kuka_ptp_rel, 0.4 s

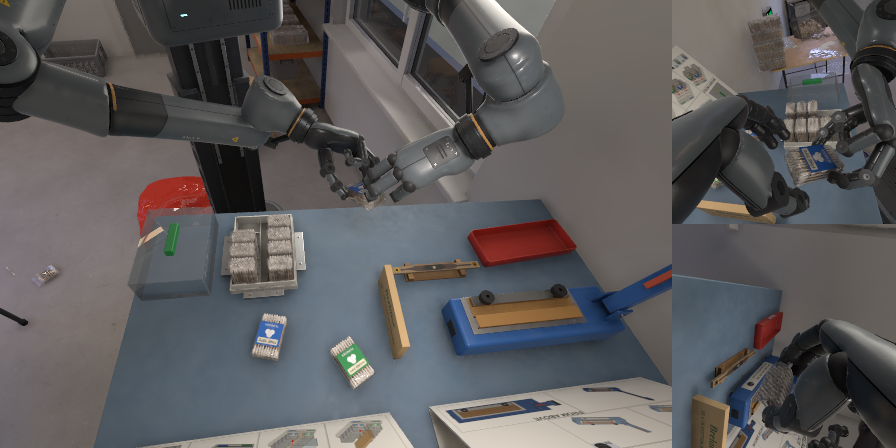R joints 67 44 -98 114 -15 -44 31, 531 80 172, 84 -1 -54, 0 100 -1, 43, tips 17 16 123, 26 76 124, 6 76 124, -13 42 57. L joints 75 40 -62 59 124 -88 -50, 597 95 237, -40 0 -92, 1 100 0, 62, tips 17 -8 124, 27 -85 125, 6 -86 125, -13 -40 67. Torso joints 774. Camera 869 -224 617, -49 39 -78, 53 84 8

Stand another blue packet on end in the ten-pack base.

R: PTP_REL {A1 -0.01, A2 -0.23, A3 0.00, A4 -0.11, A5 0.07, A6 -0.11, A7 -0.05}
R: GRIP(28.7)
L: PTP_REL {A1 0.60, A2 -1.14, A3 -1.58, A4 -0.10, A5 0.66, A6 1.64, A7 0.30}
L: GRIP(62.0)
